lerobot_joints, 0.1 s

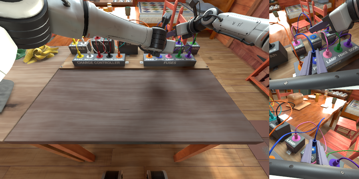R joints 98 28 -105 47 -56 31 -25, 811 -192 119, 73 43 -53, 50 -87 -1, 13. L joints 112 -8 -124 69 -121 39 87, 686 -137 100, 80 -29 -53, -34 -94 -1, 13. Torso joints 213. Base. Head 0 49. Camera 148 0 379, 66 0 -75, 0 -100 0
{"right_j1.pos": 97.7, "right_j2.pos": 28.4, "right_j3.pos": -104.7, "right_j4.pos": 46.9, "right_j5.pos": -56.1, "right_j6.pos": 31.1, "right_j7.pos": -24.9, "right_grip.pos": 10, "left_j1.pos": 112.0, "left_j2.pos": -8.3, "left_j3.pos": -123.5, "left_j4.pos": 68.7, "left_j5.pos": -120.6, "left_j6.pos": 39.3, "left_j7.pos": 87.2, "left_grip.pos": 10, "t1.pos": 212.7, "forward.pos": 0.0, "left.pos": 0.0, "turn_left.pos": 0.0, "pan.pos": 0.1, "tilt.pos": 48.7}

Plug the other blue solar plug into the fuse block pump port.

{"right_j1.pos": 97.5, "right_j2.pos": 28.6, "right_j3.pos": -104.8, "right_j4.pos": 47.3, "right_j5.pos": -56.2, "right_j6.pos": 30.6, "right_j7.pos": -25.0, "right_grip.pos": 0, "left_j1.pos": 111.8, "left_j2.pos": -8.4, "left_j3.pos": -123.6, "left_j4.pos": 68.7, "left_j5.pos": -120.8, "left_j6.pos": 39.2, "left_j7.pos": 87.3, "left_grip.pos": 0, "t1.pos": 212.7, "forward.pos": 0.0, "left.pos": 0.0, "turn_left.pos": 0.0, "pan.pos": 0.1, "tilt.pos": 48.7}
